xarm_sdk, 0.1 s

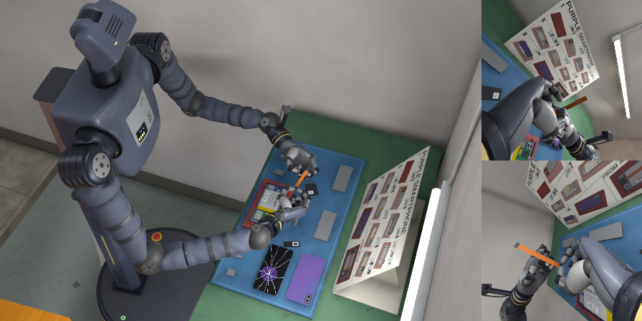R 552 62 149, -17 98 7, 89 18 -42, 0, tips 18 36 106, 19 56 108, 7 44 68, -10 41 61, -21 40 55. L 568 71 195, 19 -98 3, -91 -17 37, 6, tips 17 -32 107, 18 -62 108, 6 -43 75, -10 -40 66, -21 -39 60. Camera 719 -955 1548, -20 60 -78, 96 26 -5
right.set_servo_cartesian([551.7, 62.4, 148.7, -80.9, -64.7, 1.6])
right.set_gripper_position(0)
right.move_thumb(17.6, 35.7, 106.4)
right.move_index(18.5, 56.4, 107.8)
right.move_middle(6.6, 43.6, 68.3)
right.move_ring(-9.5, 41.3, 60.9)
right.move_little(-21.4, 40.0, 54.8)
left.set_servo_cartesian([567.9, 71.0, 194.9, 85.9, -68.3, 15.0])
left.set_gripper_position(50)
left.move_thumb(17.4, -32.0, 106.6)
left.move_index(18.3, -61.8, 107.7)
left.move_middle(6.3, -43.4, 74.5)
left.move_ring(-9.8, -40.1, 66.0)
left.move_little(-21.2, -39.1, 59.7)

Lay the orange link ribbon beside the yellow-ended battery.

right.set_servo_cartesian([551.8, 62.6, 148.6, -80.9, -64.7, 1.6])
right.move_thumb(17.7, 38.0, 105.2)
right.move_index(18.4, 53.6, 106.2)
right.move_middle(6.5, 43.6, 68.7)
right.move_ring(-9.6, 41.4, 60.9)
right.move_little(-20.9, 40.2, 55.5)
left.set_servo_cartesian([568.2, 64.0, 194.5, 88.3, -69.4, 10.7])
left.set_gripper_position(48)
left.move_thumb(17.4, -31.8, 106.7)
left.move_index(18.3, -61.9, 107.8)
left.move_middle(6.2, -43.4, 74.8)
left.move_ring(-9.8, -40.2, 66.0)
left.move_little(-20.3, -39.1, 59.6)
